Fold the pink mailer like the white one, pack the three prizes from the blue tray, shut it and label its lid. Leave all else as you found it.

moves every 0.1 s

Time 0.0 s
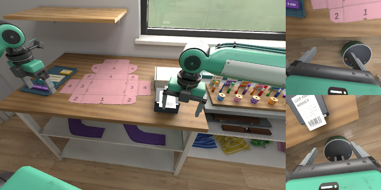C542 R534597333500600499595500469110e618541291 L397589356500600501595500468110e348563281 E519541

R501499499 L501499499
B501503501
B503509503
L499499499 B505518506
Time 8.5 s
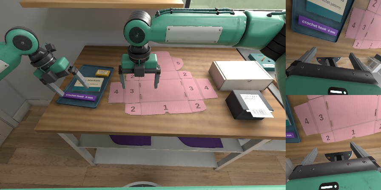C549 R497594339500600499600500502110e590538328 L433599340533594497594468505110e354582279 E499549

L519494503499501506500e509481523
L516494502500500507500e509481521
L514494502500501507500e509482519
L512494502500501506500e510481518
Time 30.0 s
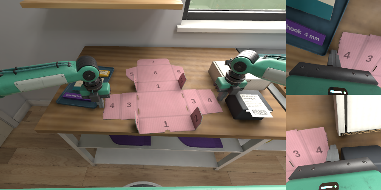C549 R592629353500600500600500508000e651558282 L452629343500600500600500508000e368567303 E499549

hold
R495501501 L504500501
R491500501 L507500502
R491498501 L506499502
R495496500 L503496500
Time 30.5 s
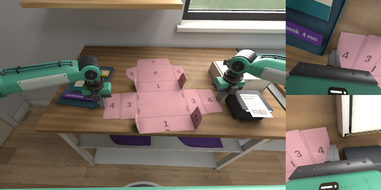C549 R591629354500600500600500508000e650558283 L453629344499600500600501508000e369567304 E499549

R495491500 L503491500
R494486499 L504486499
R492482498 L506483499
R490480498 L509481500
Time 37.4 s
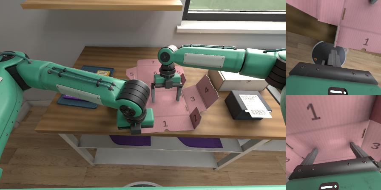C549 R526628350503594466600500508108e605561325 L494620307500600507600500508000e405565326 E499549

L499499504
L499498509500501500500
R499508499 L499494511499501500500
L499490511498500500500
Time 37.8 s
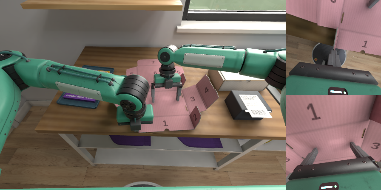C549 R526628350502594466600500508108e605561325 L494618310500600506600500507000e404564326 E499549

L499487514498500500500
L499486517497500500500
L499487521497499500500
L499488523497499500500
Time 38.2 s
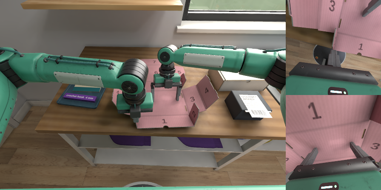C549 R526628351502594467600500507108e605561325 L493612317499600500600501507000e402561325 E499549

L500492525497500499500
L501495527497500499500
R501508497 L501499527498500500500
L501504526497500500500
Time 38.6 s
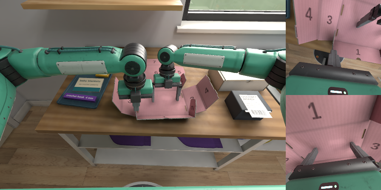C549 R526629351502594467600500507108e605561325 L494609327500600496600501507000e402560325 E499549

L501507524497500499500
L500510522497500499500
L500511519497500500500
L500511515497500500500
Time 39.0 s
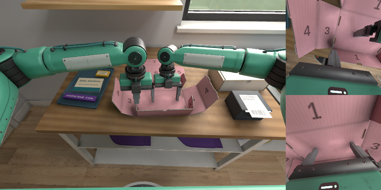C549 R526628351502594466600500507108e605561325 L493611336500600491600501507000e402562325 E499549

L500509508
hold
hold
hold
R505501497496500498485
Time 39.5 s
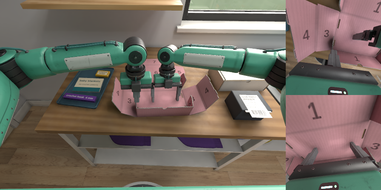C549 R526628350502594466600500507108e605561324 L493611338500600491600500507000e403562325 E499549

R510492497491501498460
R516480498488502499461
R520469500485502500465
R530465509482502499500
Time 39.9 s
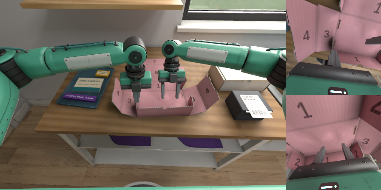C549 R532621350502587451600500505048e607560323 L493611338500600491600500507000e403562325 E499549

R538467521480501499493e490483505 Le499504500
R537473534482500499500e473472512
R530481543486500499500e457473516
R518490541492500499500e448480518
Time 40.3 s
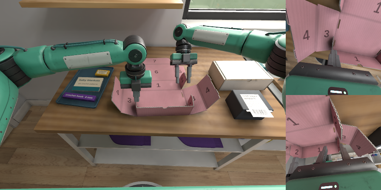C549 R547609364502571430600501504041e598549327 L493610338500600491600500507000e402561325 E499549

R509498536496499499500e440483515
R503500523e452489510
R500499510e476497503
Re491501501
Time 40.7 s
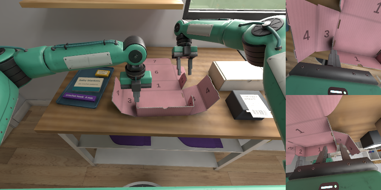C549 R549608374503568427600500504041e581544331 L494611337500600491600500507000e403561325 E499549

hold
R500500498501500500500
hold
hold
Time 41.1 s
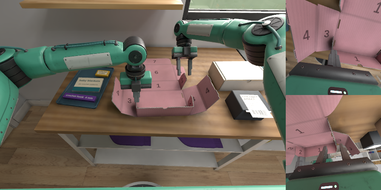C549 R549609374503569428600500504041e581544331 L493611337500600491600500507000e403561325 E499549

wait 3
R500500499
hold
hold
R500510498500500500491e499515502
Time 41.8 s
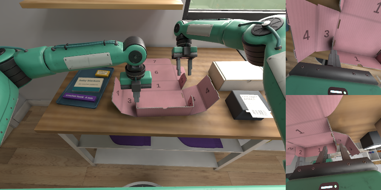C549 R549609374503569428600500504041e581544331 L493611337500600491600500507000e403561325 E499549

R500520498500500500483e499523503
R500525498
R499522498500500500476
R499514497
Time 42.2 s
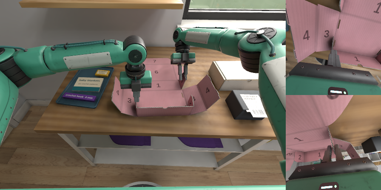C549 R549618374503569427600501504004e582551331 L493611337500600491600500507000e403561325 E499549

hold
hold
R502505498502500499500
R502504496508500499500
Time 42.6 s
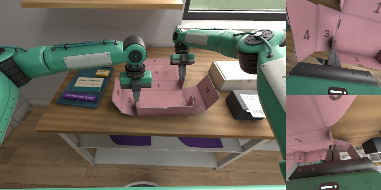C549 R549618374502569428600501504002e582551332 L493611338500600491600500507000e403561325 E499549

R502503493517500499500
R503503490526500500500e550470482
R503502488532500501500
R503503486535500501500
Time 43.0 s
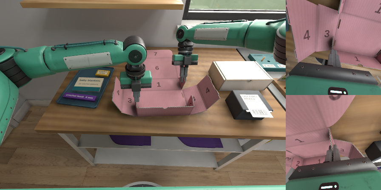C549 R549617371502589454600500504002e600538325 L493611338500600491600500507000e403561325 E499549

R503504485537500501500
R502506485538499501500e548485467
R502508485537499501500e542495470
R502510486535499501500e536507475
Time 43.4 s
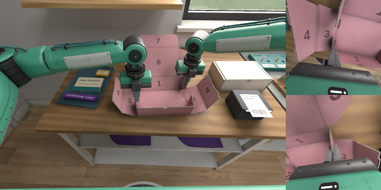C549 R549618366500600509600500504002e621529311 L493610338500600491600500507000e403561326 E499549

R502511487533500501500e528512481
R501511488529500501500e520516488
R500512490525500501500e516526494
R500511492522500501500e515536496
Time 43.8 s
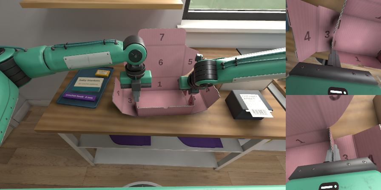C549 R550620361498584554600500504002e631536304 L493610338500600491600500507000e403561325 E499549

R500510493519500501500
R500508495511500501500
R499505498503500500500 L500504497
hold
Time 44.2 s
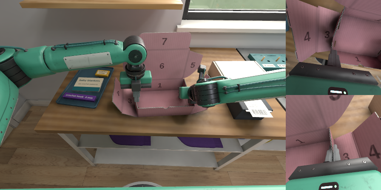C549 R550622360497572569600500504002e634545303 L493611338500600491600500507000e402561325 E499549

hold
L498487498500500499500
L493470500503500497500
L478458507511501492500e465479485
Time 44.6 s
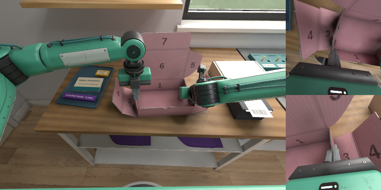C549 R549622360497572569600500504002e634545303 L492605338502600493600498507000e400559324 E499549

L462459512516502487511
L448478515510502486500
L442501515501501487512
L443517514496501487500
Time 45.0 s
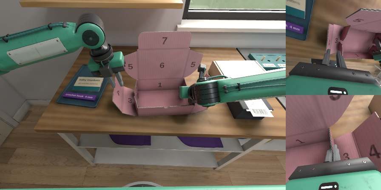C549 R550622360497572569600500504002e635545303 L472594344521598506598479503022e375558310 E499549

L450525512495501486508e453524455
L476531508497500486500
L502532503499500488500
L511522500500500493500
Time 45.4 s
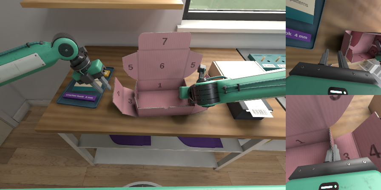C549 R550622360498572569600500504002e635545303 L461607348540592502591460504030e362569296 E499549

hold
hold
hold
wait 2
L501500499
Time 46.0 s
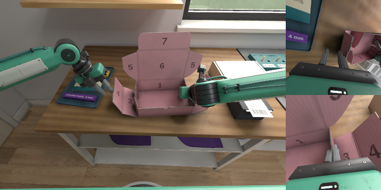C549 R550622360497572569600500504002e634545303 L462609348542591502591458504030e362570296 E499549

hold
L501500499
hold
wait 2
L509503497501499497506
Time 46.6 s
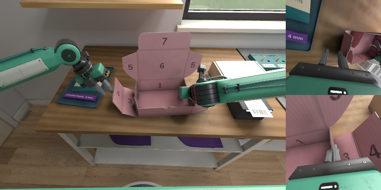C549 R550622360497572569600500504002e634545303 L462609347542591502591458504030e362570296 E499549

L520505495502498494516
L529503498504498492500
L535499503507499491520
L539503505512500492500
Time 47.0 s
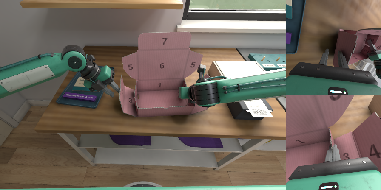C549 R550622360497572569600500504002e635545303 L473610347551585509586448503036e365574298 E499549

L539508506515501494500e516511513
L536501506513501497500e517505516
L533491507510501499500
L530489508508500502500
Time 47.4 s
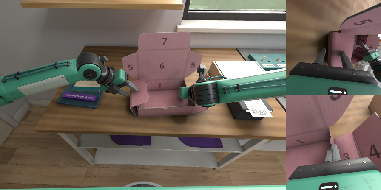C549 R550622360498572569600500504002e634545303 L489610350556580523583444492050e372577305 E499549

L526493509506498506500
L518501509503496512500
L510508508500495518497
L504514506499493522500
